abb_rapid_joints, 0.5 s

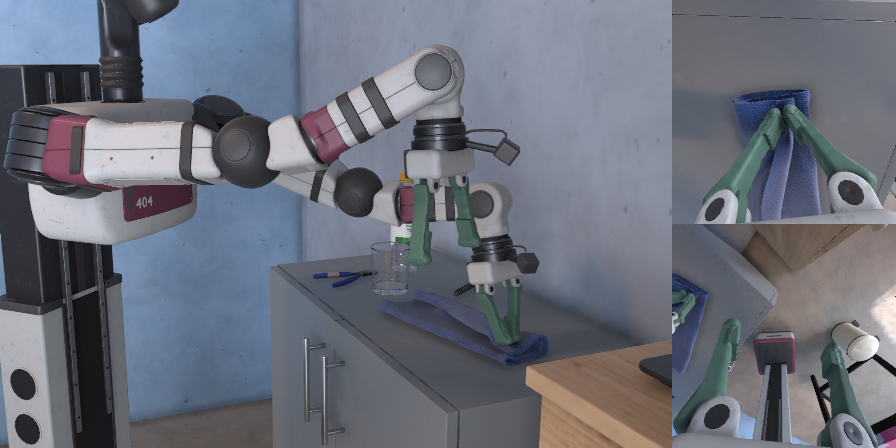R joints 87 13 36 -164 115 -149, 595 -85 232, 9 -3 -100, -30 -95 0, 100. L joints 62 17 35 -157 83 -25, 635 158 37, 23 -12 -97, -46 -89 0, 2. Torso joints 691. Camera 825 -977 457, -38 90 -21, 92 39 0
T_ROB_R: MoveAbsJ [86.8,12.5,35.6,-163.8,115.1,-149.4], vmax, fine, tool0;
T_ROB_R: g_MoveTo 100.0;
T_ROB_L: MoveAbsJ [62.0,16.8,35.2,-156.8,83.2,-24.8], vmax, fine, tool0;
T_ROB_L: g_MoveTo 2.0;
Set_torso [691.2];

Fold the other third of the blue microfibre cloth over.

T_ROB_R: MoveAbsJ [86.8,12.6,35.7,-163.8,115.1,-149.4], vmax, fine, tool0;
T_ROB_L: MoveAbsJ [61.5,16.6,36.5,-156.9,83.9,-24.7], vmax, fine, tool0;
T_ROB_L: g_MoveTo 39.6;
